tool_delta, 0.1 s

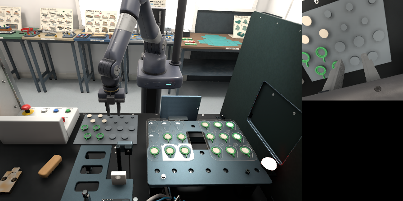R -153 528 672, 1 100 -1, 100 -1 4, 35. Base. Camera 646, 2 56 83, 100 -4 0

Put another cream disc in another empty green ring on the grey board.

R530465522500500500500 B500500500
